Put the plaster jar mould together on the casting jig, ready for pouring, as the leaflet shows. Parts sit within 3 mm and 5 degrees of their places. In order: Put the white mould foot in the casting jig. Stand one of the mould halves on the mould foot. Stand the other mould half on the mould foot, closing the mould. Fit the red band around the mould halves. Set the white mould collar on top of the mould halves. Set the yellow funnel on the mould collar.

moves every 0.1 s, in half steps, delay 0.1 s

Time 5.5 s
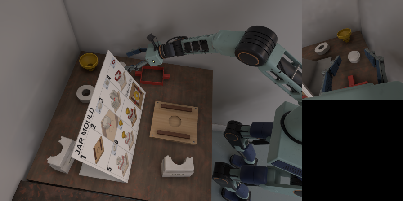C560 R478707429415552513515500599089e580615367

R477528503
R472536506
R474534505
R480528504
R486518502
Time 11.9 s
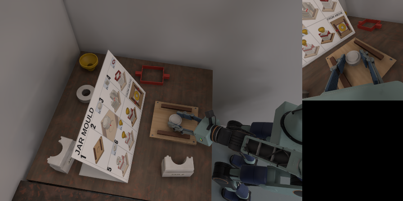C560 R534713354432551553562501578054e615609273

hold
hold
hold
hold
R504494498
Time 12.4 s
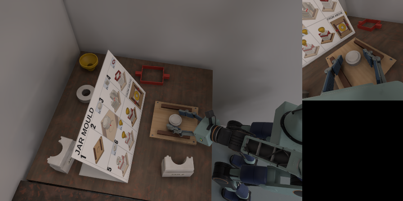C560 R534713354432551553562501578078e615609273

R513476490
R519466487
R512480493
hold
R498500501
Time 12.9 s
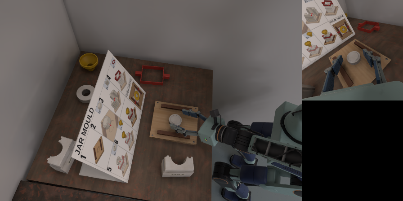C560 R537708352432551553562501578078e622606272

hold
R500498500
R500490500e498488501
R500478500e498474501
R500464500e500464500
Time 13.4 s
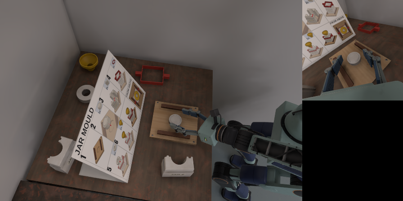C560 R537705352432551553562501578078e622603272

R500454500e504456500
R500448500e507450501
R500452500e505454502
R500460500e500460500
R500464500e499462498
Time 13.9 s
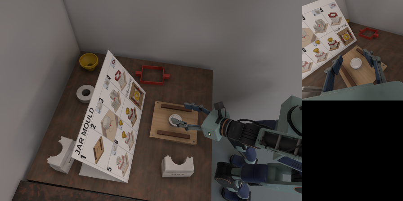C560 R537694352432551553562501578078e623593273

R500462500e499462498
R500460500e499460498
R500458500e500458500
R500458500e502458499
R500460500e500460500
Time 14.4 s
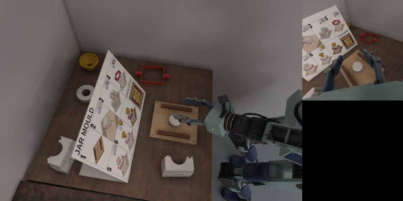C560 R537681352432551553562501578078e623579273

R500462500e499462498
R500462500e497462499
R500468500e492466497
R500482500e490478498
Re496492500
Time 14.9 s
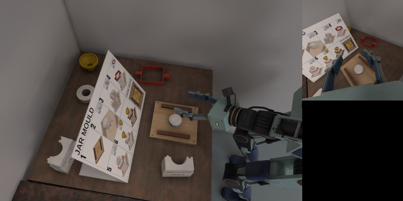C560 R537673352432551553562501578078e622571272

hold
hold
hold
hold
R482504495500486500540
R466508487499472498540
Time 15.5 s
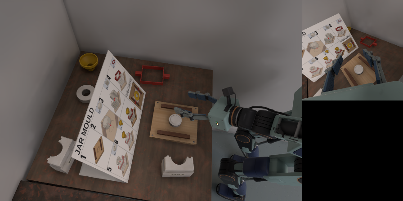C560 R537673352432551553562501578078e622570272

R460512485498466496540
R464508483499462498540
R468506481499460498531
R470508482497462499500
R471508484497462499500
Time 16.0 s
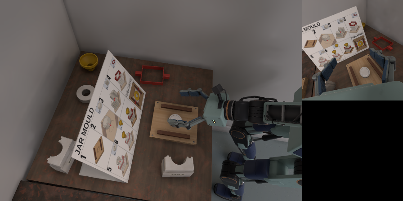C560 R527675347419552527532500595130e605564290

R473506484499462498500
R477504482499462498500
R480504480499462498500
R482506479499462498500
R483504477499462498500
